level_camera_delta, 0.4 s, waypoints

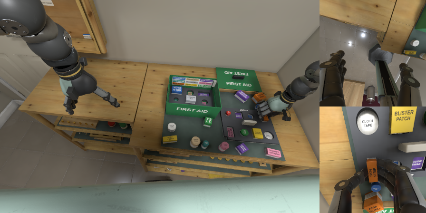R 554 648 372, -1 100 1, -99 -1 11, 17, tips 0 -18 144, 23 16 146, 0 16 146, -23 17 146. L -226 403 273, 0 100 0, 100 0 5, 126, tips 0 76 145, 23 -74 147, 0 -74 147, -23 -74 147. Base. Camera 1544, 0 83 55, 100 0 0

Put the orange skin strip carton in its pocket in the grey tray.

R500504499500500500485t500517493i500491497m500492497r500489496 L500500500500500500500 B500500500
